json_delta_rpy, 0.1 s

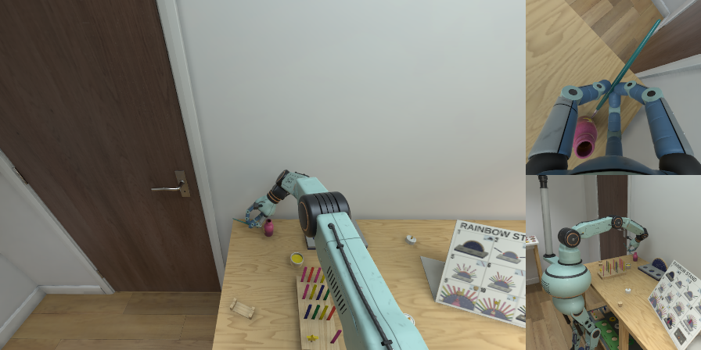R 672 71 93, -2 64 -77, 100 3 0, 4, tips 0 -12 147, 7 6 145, -6 6 145. Base. Head -15 35. Camera 54 186 787, 79 -22 -57, -27 -96 0

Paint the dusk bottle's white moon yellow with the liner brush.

{"arm": {"position": {"x": 0.0, "y": 0.0, "z": 1.1}, "grip": 0.00}}
